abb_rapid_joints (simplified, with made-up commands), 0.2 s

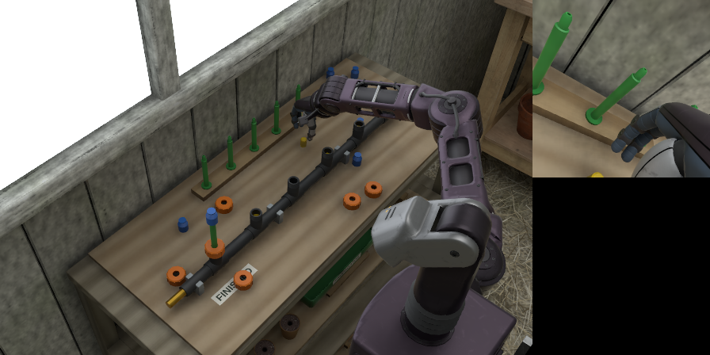R joints 102 60 -120 74 76 -43 44, 592 -423 944, 0 0 -100, 95 -32 0, 37, tips 12 15 104, 20 64 105, 5 64 105, -8 34 55, -18 33 50. Torso joints 662. Base. Camera -64 437 1960, 45 -50 -74, -74 -67 1
MoveAbsJ [102.0,60.3,-120.3,73.9,75.7,-42.7,43.6], v10, fine, tool0;
g_MoveTo 37.0;
Set_thumb [12.4,14.6,104.3];
Set_index [19.8,64.3,105.1];
Set_middle [5.2,64.1,105.3];
Set_ring [-8.0,33.9,55.2];
Set_little [-18.1,32.9,49.9];
Set_torso [662.0];
Set_base [0.0,0.0,0.0];

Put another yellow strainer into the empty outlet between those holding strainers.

MoveAbsJ [101.9,60.4,-120.3,74.1,75.4,-42.6,43.9], v10, fine, tool0;
g_MoveTo 30.0;
Set_thumb [12.4,20.6,104.3];
Set_index [19.8,58.3,105.1];
Set_middle [5.2,58.1,105.3];
Set_ring [-8.0,33.9,54.8];
Set_little [-17.9,32.9,50.0];
Set_base [0.0,0.1,0.0];
